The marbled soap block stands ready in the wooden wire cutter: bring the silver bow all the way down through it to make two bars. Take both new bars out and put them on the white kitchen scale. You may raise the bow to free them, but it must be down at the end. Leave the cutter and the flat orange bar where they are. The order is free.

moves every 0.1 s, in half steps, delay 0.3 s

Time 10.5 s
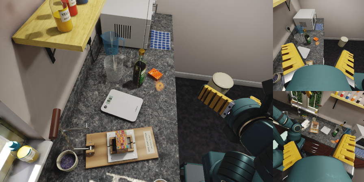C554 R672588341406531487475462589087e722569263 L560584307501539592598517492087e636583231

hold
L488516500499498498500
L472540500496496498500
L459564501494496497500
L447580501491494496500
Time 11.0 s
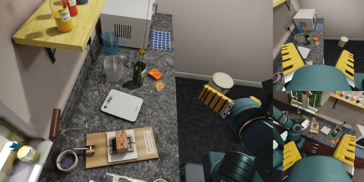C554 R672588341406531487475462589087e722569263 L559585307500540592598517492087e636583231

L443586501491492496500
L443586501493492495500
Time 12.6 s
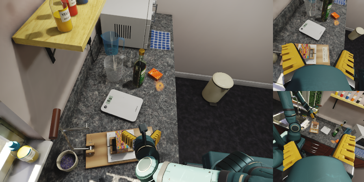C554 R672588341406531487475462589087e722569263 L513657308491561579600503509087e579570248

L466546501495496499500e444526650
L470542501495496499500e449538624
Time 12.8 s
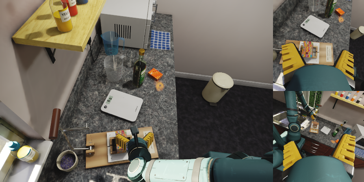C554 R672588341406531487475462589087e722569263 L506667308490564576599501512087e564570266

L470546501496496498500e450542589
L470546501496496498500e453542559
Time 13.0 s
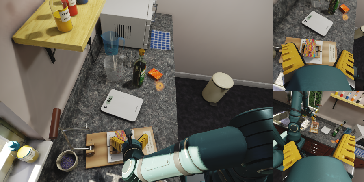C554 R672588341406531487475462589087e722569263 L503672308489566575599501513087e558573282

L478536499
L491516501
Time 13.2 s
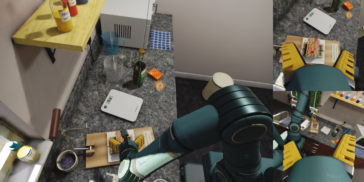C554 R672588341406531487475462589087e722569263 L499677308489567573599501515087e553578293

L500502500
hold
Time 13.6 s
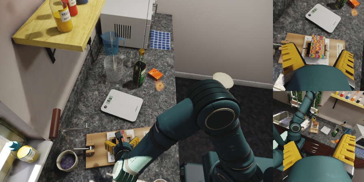C554 R672588341406531487475462589087e722569263 L496682308489568572599500516087e548582298

L499562522
L497568523
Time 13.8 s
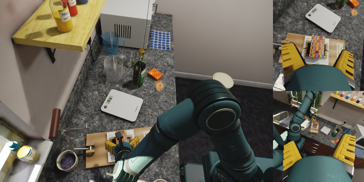C554 R672588341406531487475462589087e722569263 L496682308488568572599500516087e548582298

L498556520500500500460
L499536510500500500460
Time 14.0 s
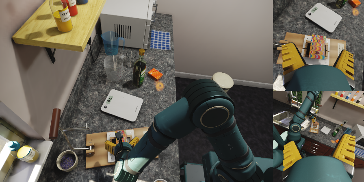C554 R672588341406531487475462589087e722569263 L496689310488568572599500517087e544588303

L500518504500500500460
L499506503
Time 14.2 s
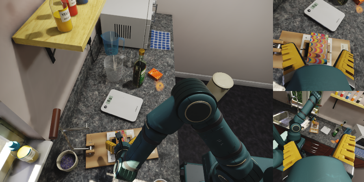C554 R672588342406531487475463589087e722569263 L496694312488568572599500517087e541590306

hold
L500500500500500500461
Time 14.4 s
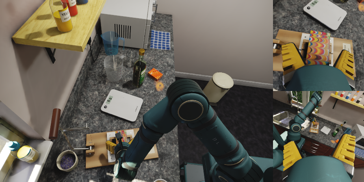C554 R672588341406531487475462589087e722569263 L496697313488568572599500516087e539595308

hold
hold
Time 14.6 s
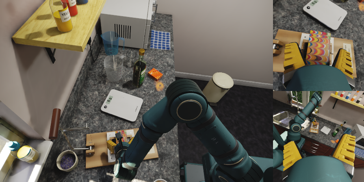C554 R672588341406531487475462589087e722569263 L496698313488568572599500516062e538595309

hold
hold
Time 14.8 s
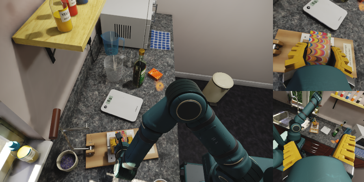C554 R672588341406531487475462589087e722569263 L496698313488568572599500516052e538595309

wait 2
L500488500
L500480500500496500500
L502482499500484500500
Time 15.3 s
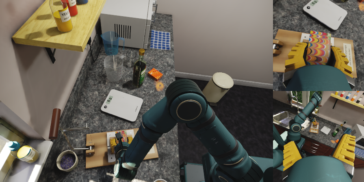C554 R672588341406531487475462589087e722569263 L496698313488568572599500516052e538595309

L502488499500470500500
L501494502500464500500e524478498
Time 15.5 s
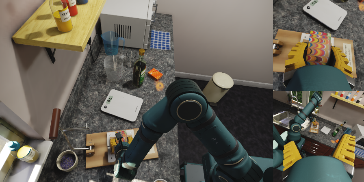C554 R672588341406531487475462589087e722569263 L496696313488568572599500517052e540593308

L501496502500462500500
L499496503500462500500
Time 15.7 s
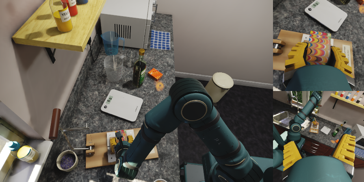C554 R672588341406531487475462589087e722569263 L496695313484568572598500522052e541592307

L498496501500462500500
L498498501500462500500
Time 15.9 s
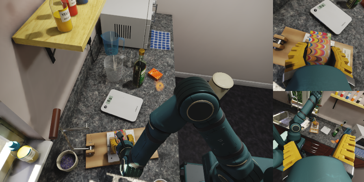C554 R672588341406531487475462589087e722569263 L496694313472568568592500538052e545588307

L497498502500464500500
L496500505500464500500
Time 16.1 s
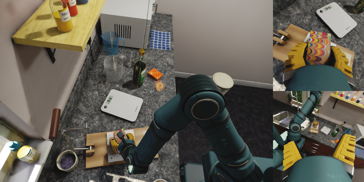C554 R672588341406531487475462589087e722569263 L496694314463568563586500551052e547586306

L496500505500462500500
L498498504500464500500
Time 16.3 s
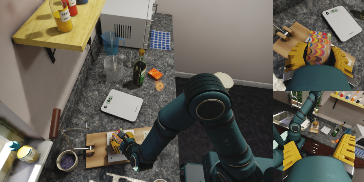C554 R672588341406531487475462589087e722569263 L495694314454568557578500563052e549584306

L498498504500462500500
L498500504500462500500
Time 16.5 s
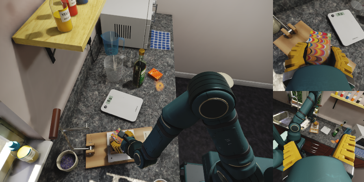C554 R672588341406531487475462589087e722569263 L495694314447568550568500573052e551583307

L499502503500464500500e527508551
L501502502500464500500e542520580
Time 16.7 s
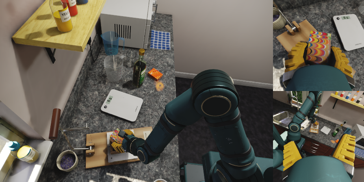C554 R672588341406531487475462589087e722569263 L494694315440568542557500582052e554582308

L501502502498462501500e563540613
L503502501498462501500e581560631
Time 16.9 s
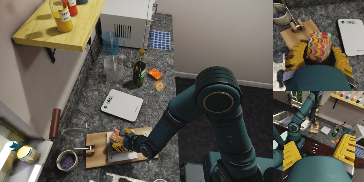C554 R672588341406531487475462589087e722569263 L494694315435568533545499590052e556583313

L505500501500464500500e585568622
L507500500500462500500e583566600
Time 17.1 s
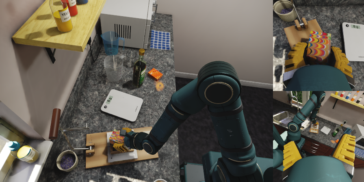C554 R672588341406531487475462589087e722569263 L494695315432569526535499594052e559584318

L509500499499462503500e572558572
L510500497499462503500e560546551
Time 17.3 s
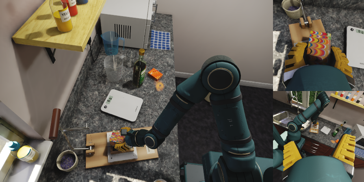C554 R672588341406531487475462589087e722569263 L495695315429569513518500598052e572594339

L508500498500466500500e548534535
L504500500500478500500e526518517
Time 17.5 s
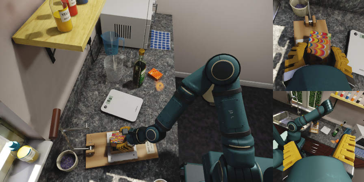C554 R672588341406531487475462589087e722569263 L495695315427569503504500600052e580600347

hold
L502500499
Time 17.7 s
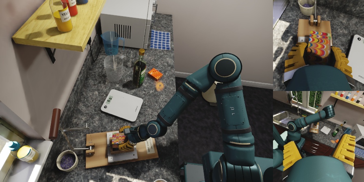C554 R672588341406531487475462589087e722569263 L496695315427568493490500599052e585604351

hold
hold
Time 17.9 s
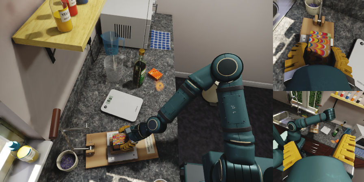C554 R672588341406531487475462589087e722569263 L497695315428568488483500599052e586605352

hold
L499506498500502500500
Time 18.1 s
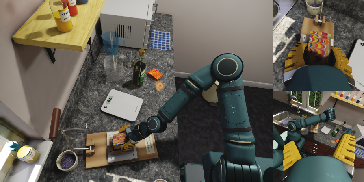C554 R672588341406531487475462589087e722569263 L497695315428568488483500599052e586605352

L498512497500504500500e494520510
L499516498e497526515
L502516499e499526514
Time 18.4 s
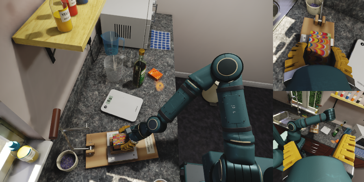C554 R672588341406531487475462589087e722569263 L497696315428568488483500599052e586606352

L502516499e502528515
L500516500500500500522e502528515
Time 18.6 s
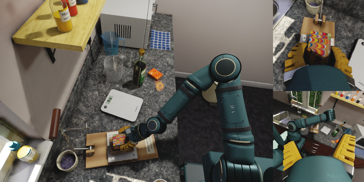C554 R672588341406531487475462589087e722569263 L496697314427568489485500599052e585609354

L500512500e503522512
L500508500e503516510
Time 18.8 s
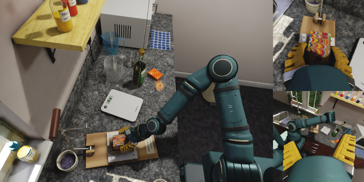C554 R672588341406531487475462589087e722569263 L497699314427568489485500599052e585610354

Le503510505
hold
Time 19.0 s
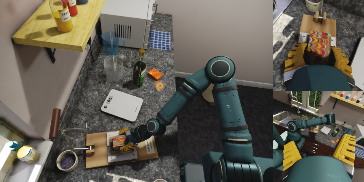C554 R672588341406531487475462589087e722569263 L496701314427568489485500599052e585614357

hold
hold
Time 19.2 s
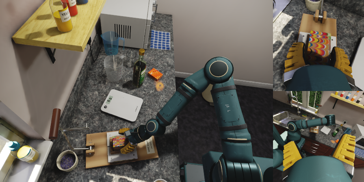C554 R672588341406531487475462589087e722569263 L497702314427568489485500599078e586616357

hold
L507468500495504499500e524480493
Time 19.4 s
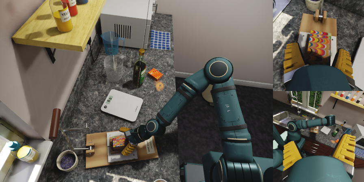C554 R672588341406531487475462589087e722569263 L496702314427568489485500599079e586616357

L511436503487510498497e546462487
L504422502481514499497e545456481
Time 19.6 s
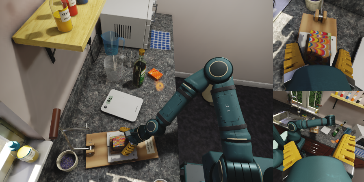C554 R672588341406531487475462589087e722569263 L497702314427568489485500599079e586616357

L489418502477518500500e531450473
L472422500474522499500e512444465
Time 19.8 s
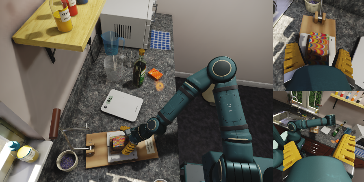C554 R672588341406531487475462589087e722569263 L497697315428568489487503599079e588614357

L463428500471522498496
L461430500471522498500
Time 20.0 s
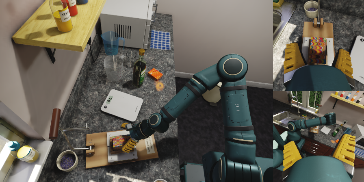C554 R672588341406531487475462589087e722569263 L497686315427567488496513599077e594606353

L459428501471524498497
L459428501469524499500
